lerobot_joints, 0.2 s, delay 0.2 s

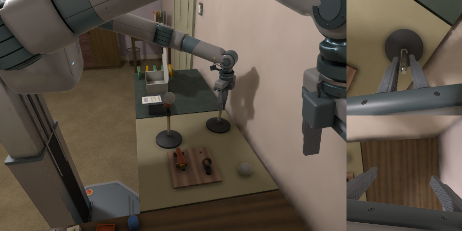R joints 110 -7 100 97 -92 -75 103, 601 -575 1231, 27 -10 -96, -24 -97 3, 128. L joints 69 13 -83 54 -108 79 168, 743 114 904, 0 0 -100, 79 61 0, 25. Torso joints 870. Base. Camera 320 -722 1494, 16 80 -58, 98 -20 0
{"right_j1.pos": 109.6, "right_j2.pos": -7.2, "right_j3.pos": 99.6, "right_j4.pos": 97.4, "right_j5.pos": -92.4, "right_j6.pos": -74.8, "right_j7.pos": 103.2, "right_grip.pos": 100, "left_j1.pos": 68.8, "left_j2.pos": 13.3, "left_j3.pos": -82.7, "left_j4.pos": 53.6, "left_j5.pos": -108.1, "left_j6.pos": 79.4, "left_j7.pos": 168.1, "left_grip.pos": 20, "t1.pos": 870.5, "forward.pos": 0.0, "left.pos": 0.0, "turn_left.pos": 0.0}

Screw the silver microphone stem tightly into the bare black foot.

{"right_j1.pos": 109.6, "right_j2.pos": -7.3, "right_j3.pos": 99.6, "right_j4.pos": 97.4, "right_j5.pos": -92.4, "right_j6.pos": -74.8, "right_j7.pos": 103.2, "right_grip.pos": 100, "left_j1.pos": 68.9, "left_j2.pos": 13.4, "left_j3.pos": -83.0, "left_j4.pos": 53.8, "left_j5.pos": -107.9, "left_j6.pos": 79.3, "left_j7.pos": 164.8, "left_grip.pos": 0, "t1.pos": 870.5, "forward.pos": 0.0, "left.pos": -0.1, "turn_left.pos": 0.0}
